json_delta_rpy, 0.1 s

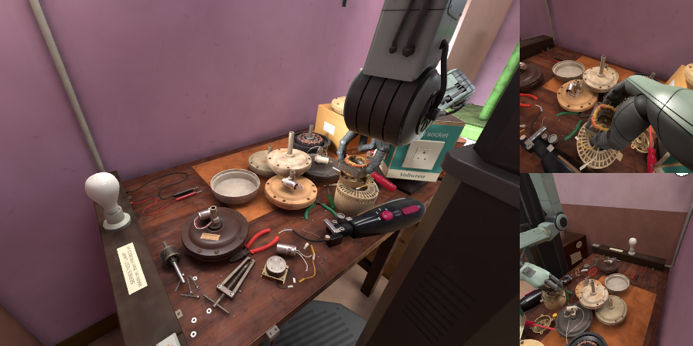R 253 -133 142, -13 38 -92, 97 23 -5, 67, tips 19 13 149, 30 99 150, 8 99 150, -14 52 67. Camera -169 356 470, 77 -34 -54, -40 -92 2

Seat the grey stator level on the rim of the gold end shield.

{"arm": {"position": {"x": 0.2, "y": 1.0, "z": -2.5}, "grip": 0.45}}
